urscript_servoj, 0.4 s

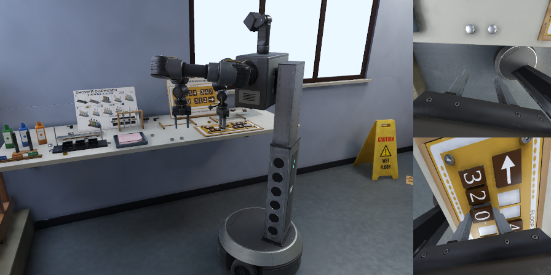R joints 87 14 -117 123 -68 -17 -36, 364 -126 38, 0 0 -100, 79 -61 0, 47. L joints 99 35 -114 121 -71 -3 125, 440 240 122, 0 0 -100, -75 -67 0, 57. Torso joints 802. Base. Camera -543 1578 646, 49 -80 -34, -86 -52 -1
servoj([1.5171, 0.2511, -2.0389, 2.1506, -1.1865, -0.3007, -0.6341]) # right
rq_move(147) # right
servoj([1.7301, 0.6134, -1.9820, 2.1103, -1.2314, -0.0461, 2.1893]) # left
rq_move(124) # left
set_torso([0.802])
set_base([0.000, 0.000, 0.0000])

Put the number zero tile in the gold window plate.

servoj([1.4896, 0.2488, -2.0489, 2.1207, -1.1764, -0.3210, -0.6603]) # right
rq_move(170) # right
set_base([0.000, 0.000, 0.0002])
